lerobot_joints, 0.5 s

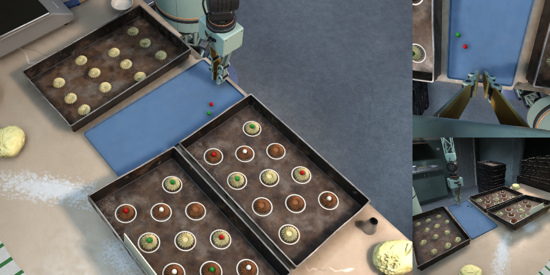R joints 63 40 137 2 3 57, 268 -462 910, 0 0 -100, -85 53 0, 13. Torso joints 222. Base. Camera 534 -1454 2111, -16 52 -84, 95 31 1
{"j1.pos": 62.8, "j2.pos": 40.3, "j3.pos": 137.2, "j4.pos": 2.4, "j5.pos": 2.7, "j6.pos": 57.0, "grip.pos": 7, "t1.pos": 221.9, "forward.pos": 0.0, "left.pos": 0.0, "turn_left.pos": 0.0}

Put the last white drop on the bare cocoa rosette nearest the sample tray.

{"j1.pos": 62.1, "j2.pos": 37.7, "j3.pos": 127.1, "j4.pos": 0.3, "j5.pos": 15.3, "j6.pos": 53.3, "grip.pos": 7, "t1.pos": 222.0, "forward.pos": 0.0, "left.pos": 0.0, "turn_left.pos": 0.0}
